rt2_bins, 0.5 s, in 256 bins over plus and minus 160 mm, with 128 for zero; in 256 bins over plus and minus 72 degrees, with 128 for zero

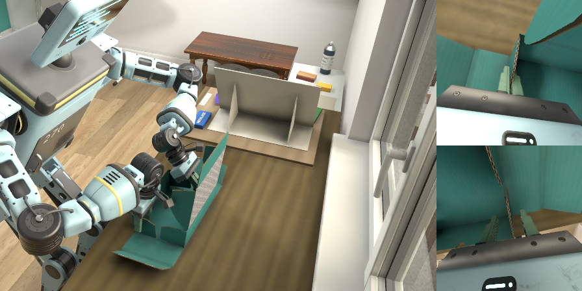R 454 -123 54, -10 1 -100, 0 -100 -1, 45. L 545 121 29, 64 0 -76, 0 -100 0, 2. Base. Camera 950 -975 1002, -26 79 -56, 93 35 7

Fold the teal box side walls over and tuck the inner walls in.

0 137 96 165 134 105 129 254 128 128 128 128 128 128 255 128 128 128
